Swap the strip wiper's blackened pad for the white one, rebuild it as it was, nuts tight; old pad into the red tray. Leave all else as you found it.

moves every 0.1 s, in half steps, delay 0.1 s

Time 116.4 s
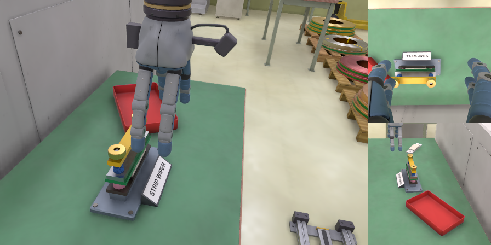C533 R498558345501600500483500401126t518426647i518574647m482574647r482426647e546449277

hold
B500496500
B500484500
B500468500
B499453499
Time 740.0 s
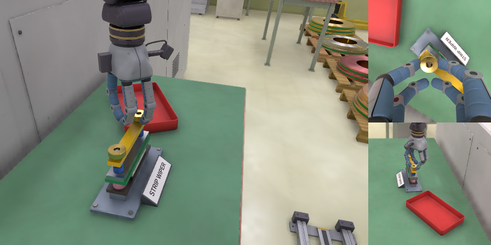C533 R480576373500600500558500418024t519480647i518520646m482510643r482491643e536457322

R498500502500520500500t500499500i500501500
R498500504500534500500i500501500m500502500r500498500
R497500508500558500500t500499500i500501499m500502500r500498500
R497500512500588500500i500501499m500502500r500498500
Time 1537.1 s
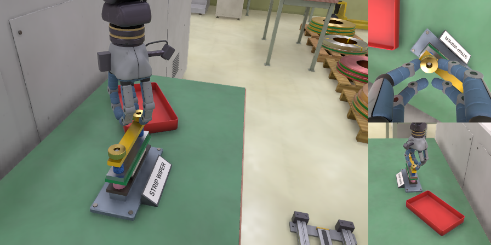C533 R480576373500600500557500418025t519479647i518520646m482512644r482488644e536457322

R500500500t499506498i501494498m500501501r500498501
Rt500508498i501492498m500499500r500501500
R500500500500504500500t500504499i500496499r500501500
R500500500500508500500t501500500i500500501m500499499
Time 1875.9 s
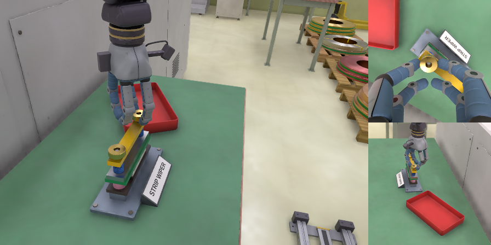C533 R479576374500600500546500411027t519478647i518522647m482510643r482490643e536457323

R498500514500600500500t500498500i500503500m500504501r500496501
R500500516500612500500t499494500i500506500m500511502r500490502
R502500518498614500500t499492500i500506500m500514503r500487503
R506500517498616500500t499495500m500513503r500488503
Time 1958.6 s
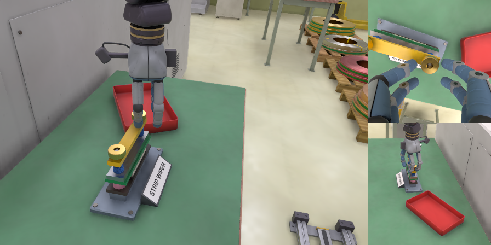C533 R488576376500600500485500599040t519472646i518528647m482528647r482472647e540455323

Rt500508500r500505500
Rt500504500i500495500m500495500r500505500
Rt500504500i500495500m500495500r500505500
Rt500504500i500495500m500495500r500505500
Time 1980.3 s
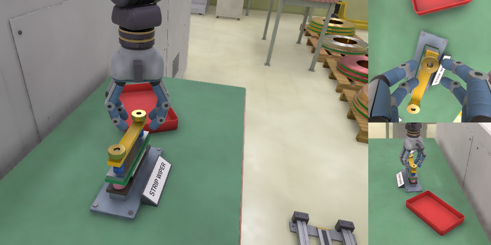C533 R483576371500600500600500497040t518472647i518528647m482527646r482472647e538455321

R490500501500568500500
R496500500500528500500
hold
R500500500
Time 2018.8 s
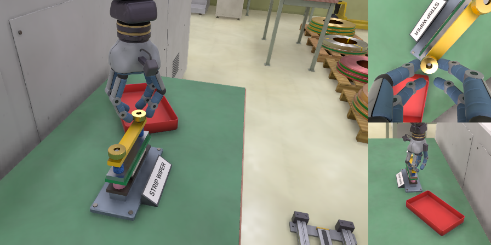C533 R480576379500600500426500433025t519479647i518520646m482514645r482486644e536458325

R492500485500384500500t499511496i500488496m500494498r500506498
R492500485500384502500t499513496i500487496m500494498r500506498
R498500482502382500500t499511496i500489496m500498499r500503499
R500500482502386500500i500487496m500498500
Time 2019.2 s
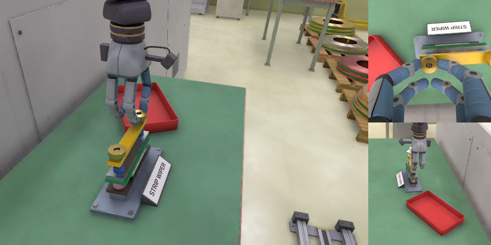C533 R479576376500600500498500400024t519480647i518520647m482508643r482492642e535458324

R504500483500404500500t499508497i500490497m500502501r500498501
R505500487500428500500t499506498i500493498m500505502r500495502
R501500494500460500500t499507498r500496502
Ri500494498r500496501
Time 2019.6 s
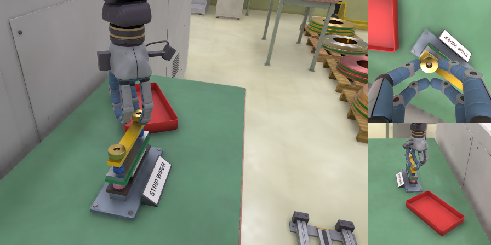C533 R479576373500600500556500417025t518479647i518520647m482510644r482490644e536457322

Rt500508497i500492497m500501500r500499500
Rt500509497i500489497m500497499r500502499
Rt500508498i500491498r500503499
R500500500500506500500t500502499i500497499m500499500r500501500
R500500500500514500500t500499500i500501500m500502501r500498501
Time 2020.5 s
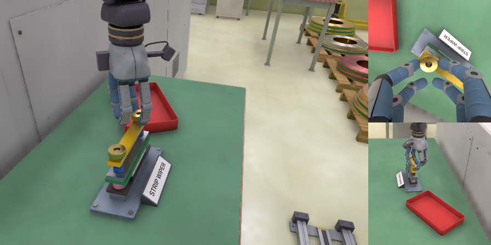C533 R479576374500600500536500407028t519477647i518522647m482513645r482487644e535457323

R500500516498612500500t500493500i500507500m500511501r500490501
R502500516500616500500t500494500i500505500m500512502r500488502
R508500515500616500500t500497500m500511502r500489502
R510500515498616500500
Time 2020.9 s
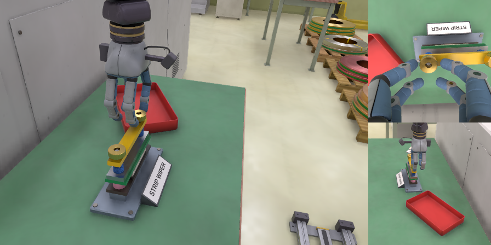C533 R479576377500600500460500408040t519471647i518528647m482523646r482477646e535458325

R512500515498616500500
R513502511500616500500m500502500r500498500
R517500506500616500500
R518500502498616500500
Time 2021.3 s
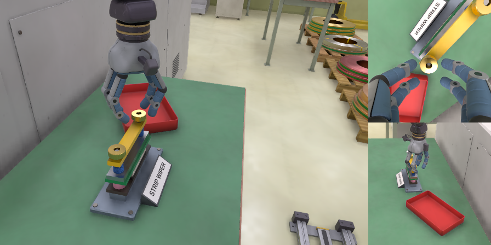C533 R482576380500600500406500466040t519471647i518528647m482527647r482473646e537458326

R518500500498616500500
R516500498498616498500
R515500494500616498500
R515500490500616500500
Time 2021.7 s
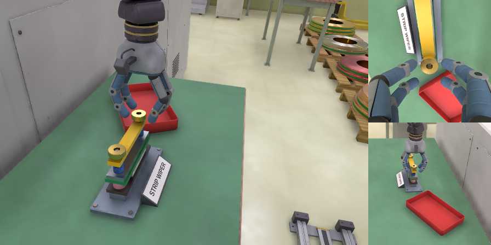C533 R485576380500600500411500545040t519471647i518528647m482528646r482472646e538457325

R513500486500616500500
R508500485498616500500
R504502483498616500500
R502500482498616500500
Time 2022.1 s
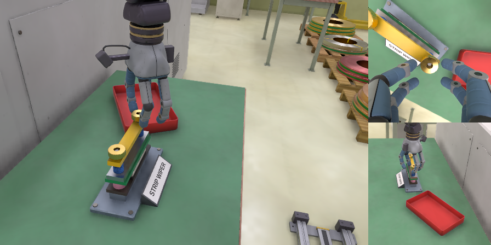C533 R487576377500600500462500592040t519471647i518528647m482528646r482472646e540456324

R498500482500616500500
R496500482500616500500
R492500485498616500500
R488500487498616500500
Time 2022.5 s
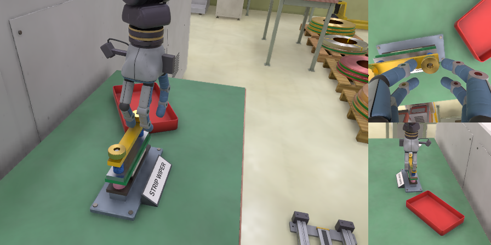C533 R487576373500600501550500587040t519471647i518528647m482528646r482472646e540455321

R487500489498616498500
R485500492500616498500
R483500496500616500500
R482500498500616500500
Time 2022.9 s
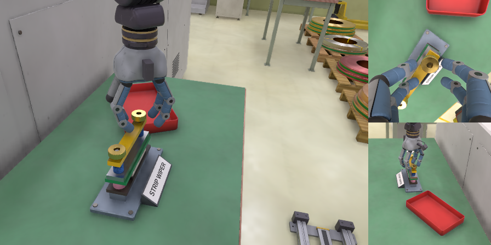C533 R484576372500600500597500523040t519471647i518528647m482528646r482472646e538455321

R482500502498616500500
R484502504498608500500
R490500503500570500500
R496500500500530500500
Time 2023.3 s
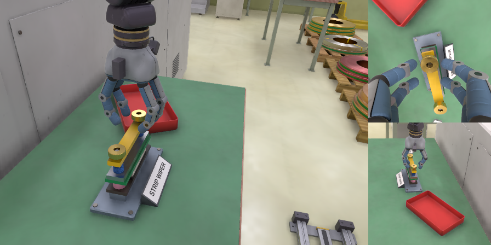C533 R481576372500600500590500456040t519471647i518528647m482528646r482472646e537456321

R500500500
hold
Rt500503500i500498500m500499500r500501500
Rt500506500i500494500m500495500r500505500
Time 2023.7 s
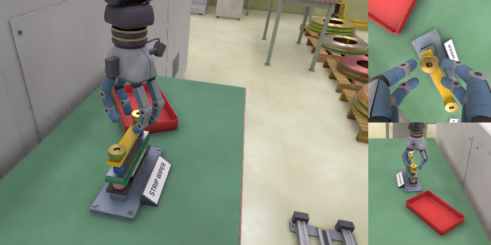C533 R481576372500600500583500444040t519472647i518528647m482528646r482472646e537456322

Rm500492500r500508500
Rt500506500i500494500m500495500r500504500
Rt500506500i500494500m500495500r500505500
Rt500502499i500498499m500499500r500501500
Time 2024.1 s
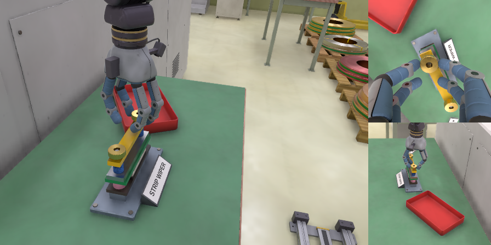C533 R481576372500600500583500444027t519479647i518522647m482521646r482479646e537456322

Rt500505498i500492497m500493498r500507498
Rt500509496i500486495m500488496r500512496
R500500500500498500500t500512496i500483494m500485495r500515495
R502500500500490500500m500489496
R504498498500478500500t500513496i500482494m500493498r500507498
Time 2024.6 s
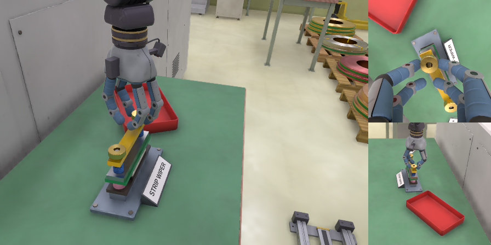C533 R481577372500600500584500445024t519480646i518520646m482509643r482491643e537456322

R506498497500458500500
R508498497500438500500i500483494
R512500499502414500500t499511496i500484494m500499499r500501499
R516500498502394500500t499509497i500486495m500501500r500499500
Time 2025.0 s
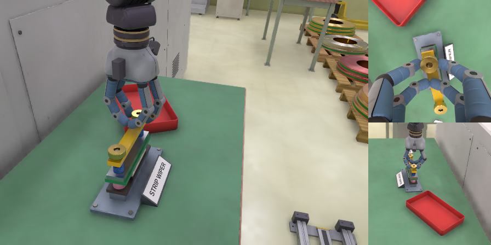C533 R482576371500600500597500476024t519480646i518520647m482507642r482493642e538456321

R518500502502384500500t499508497i500487496m500503501r500497501
R517498504500382500500i500488496
R515498510500382502500
R512500513500380502500t499509497i500486495m500499500r500501500
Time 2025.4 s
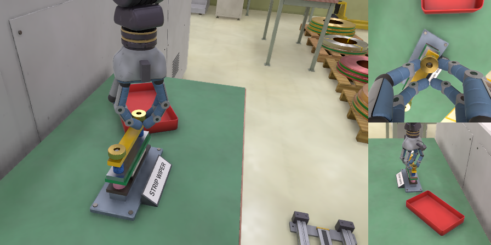C533 R485576372500600500590500544025t519480646i518521647m482509643r482491643e539455321

R510500515502380500500t500510497i500484495m500498499r500503499
R508500515502380500500i500483494m500497499
R504500518500382500500t500508498i500485496m500499500r500501500
R500500518500382500500t499506498i500488496m500503501r500497501
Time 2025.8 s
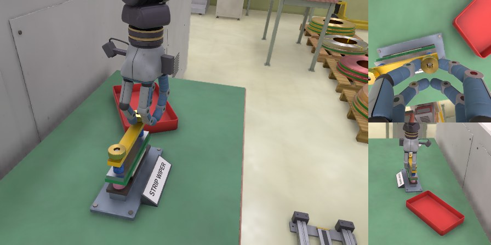C533 R488576375500600500519500598024t519481646i518521647m482507642r482493642e540455323

R498500516502380500500
R496500517502380500500i501490497r500497501
R489500513500380500500i501489497m500502501r500497501
R489500513500380500500t499508497i501488496m500500501r500499500
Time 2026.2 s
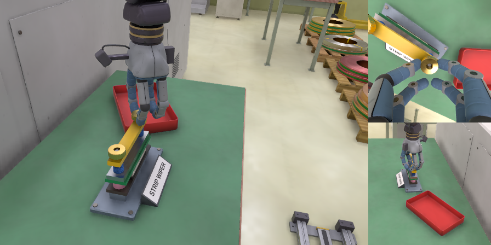C533 R487576378500600500440500580024t519480647i518520647m482510643r482490643e539456324

R485500510500382500500t500506498i501490497m500502501r500498501
R483500508502382500500t500507498i501488497m500499500r500501500
R482500502502380500500i501490497m500501500r500499500
R482500498502380502500t499505499i501493498m500503501r500497501
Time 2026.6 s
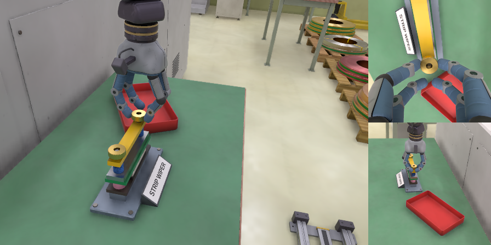C533 R484576380500600500401500511024t519480647i518520647m482511644r482489644e537458326

R484500498500382502500i501493498r500498501
R483500494500382500500i501494498r500497501
R485500490502380500500i501494498
R488500485502380500500i501494498m500502500
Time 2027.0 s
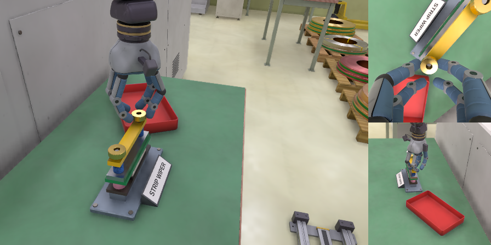C533 R480576379500600500425500434025t519479647i518520647m482514645r482486645e535458325

R492498483502382500500i501494498r500499500
R494500483500382500500i501493498m500500499r500501500
R498500482500382500500i501494498r500499500
R500500482500386502500t500507498i501492498m500498500r500501500
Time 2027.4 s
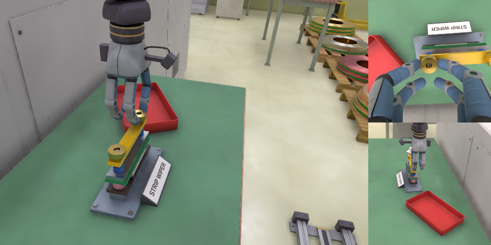C533 R479576376500600500498500400025t519479647i518520647m482515645r482485645e535458324

R504500485500404502500i501493498m500499500
R505500489500428500500i501493498
R503500494500460500500i501493498
Rt499506498i501493498
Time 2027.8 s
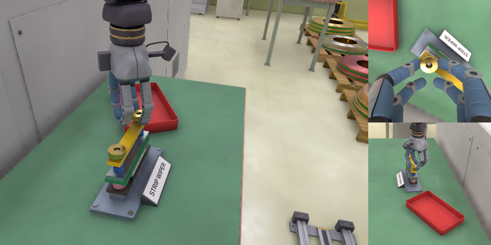C533 R479576373500600500556500417025t519479647i518520647m482514645r482486645e536457322

Ri501494498m500501500r500499500
Ri501493498m500500501r500500499
Rt500505498i501494499m500499500
R498500500500506500500t500502500i500498500m500499500r500501500
R498500502500514500500t501500500i500501500m500500499r500500501
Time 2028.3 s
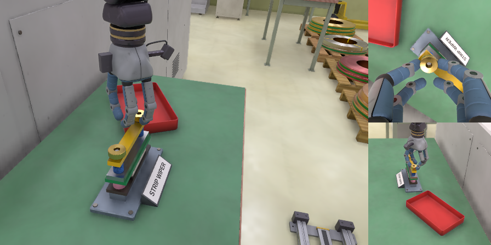C533 R480576373500600500558500418025t519479647i518520647m482513645r482486644e536457322

R498500504500528500500t500499500m500501500r500499501
R497500506500544500500i500501500m500502500r500498501
R497500510500570500500t500499500i500501500m500503500r500498500
R498500514500594498500t500497500i500503500m500504500r500496500
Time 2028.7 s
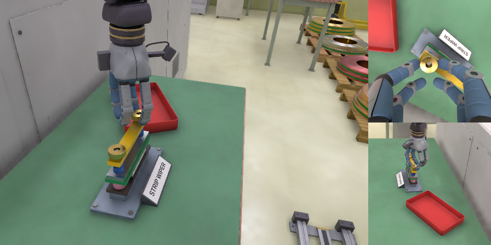C533 R479576374500600500537500407029t519477647i518522647m482514645r482485645e536457323

R500500516498606498500t500494500i500507500m500509501r500491501
R500500516498608500500t500495499m500511501r500489501
R506500515500610500500i500504500m500509502
R508500515500610500500m500506501
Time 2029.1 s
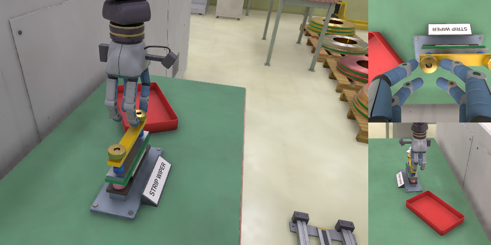C533 R479576377500600500474500403039t519472647i518527647m482521645r482478646e535458324

R512500513500608500500r500497501
R513500511498608500500m500502500
R515500506498608500500
R515502504498610500500
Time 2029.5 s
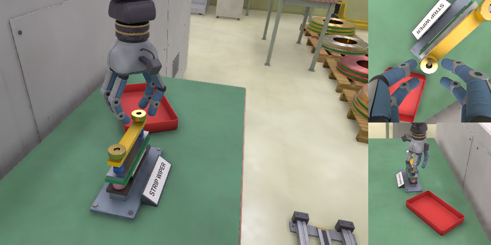C533 R481576380500600500410500457040t519472647i518528647m482527646r482472647e536458326

R516500502500610500500
R518500500500610498500
R516500496500608500500
R513502492498608500500
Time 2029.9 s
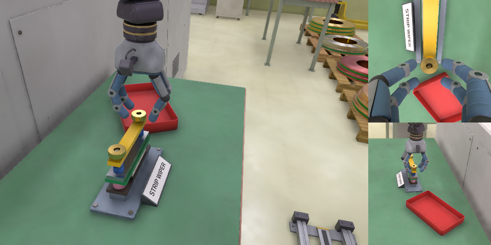C533 R485576380500600500405500532040t519472647i518528647m482528646r482472647e538457325

R513500488498608500500
R511500489498608500500
R508500485500608500500
R506500485500602498500
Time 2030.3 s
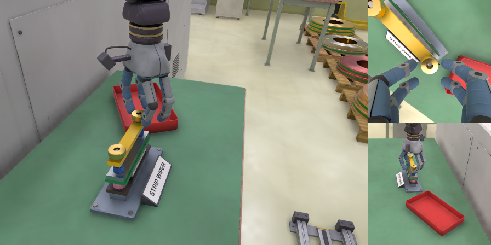C533 R487576378499600500453500588040t519472647i518528647m482528646r482472647e540456324

R503500490500568498500
hold
R500500500
hold
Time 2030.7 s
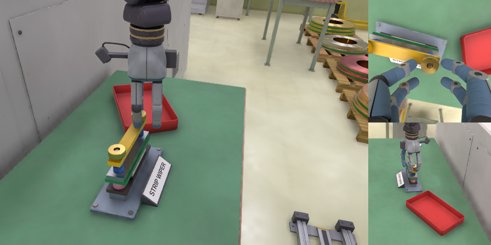C533 R488576376500600500491500600040t519472647i518528647m482528646r482472647e540455323

Rt500502500i500497499m500499500r500503499
Rt500505500i500494499m500495500r500506499
Rt500508500i500494500m500492500r500506500
Rt500505500m500496500
Rt500505500i500496500m500496500r500504500
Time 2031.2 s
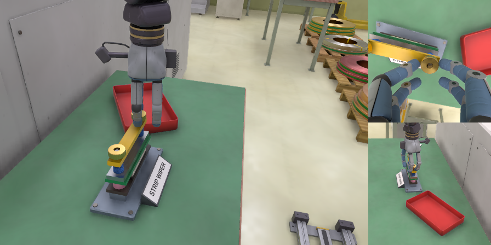C533 R488576376500600500490500600030t519477647i518523646m482523646r482477646e540455323

Rt500501500i500499500m500499500r500501500
Rt500505499i500493498m500493499r500507498
Rt500509497i500486496m500488496r500512496
Rt500511495i500483493m500485494r500516494
R500500502500492502500t500511496i500484494r500511496
